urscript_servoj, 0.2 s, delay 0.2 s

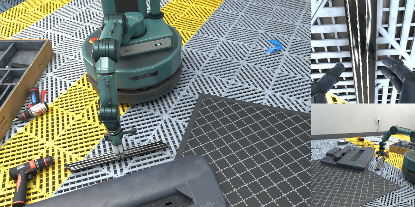R joints 37 -20 76 77 1 26 -18, 529 -191 44, 2 0 -100, 100 0 2, 58, tips 0 -37 122, 10 35 123, -10 35 123. Torso joints 18. Camera 1349 -188 1049, -72 15 -68, 26 96 -6
servoj([0.6498, -0.3556, 1.3295, 1.3454, 0.0163, 0.4464, -0.3112])
rq_move(116)
set_thumb([0.000, -0.037, 0.122])
set_index([0.010, 0.035, 0.123])
set_middle([-0.010, 0.035, 0.123])
set_torso([0.018])

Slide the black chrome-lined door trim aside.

servoj([0.6335, -0.3325, 1.4248, 1.2603, 0.0169, 0.4343, -0.3181])
